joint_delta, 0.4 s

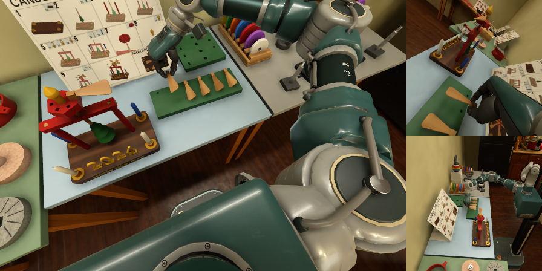R joints 86 47 -86 92 115 -65 -48, 536 -83 921, -1 1 -100, 4 100 0, 1, tips 15 35 124, 16 58 126, 7 44 67, -10 41 59, -22 40 54. Torso joints 627. Base. Camera 109 -28 1325, 38 -16 -91, -40 -92 0

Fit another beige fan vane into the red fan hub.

R605471513563503488686499t501507498i501494498m500500500r500500500l500500501 B500500500
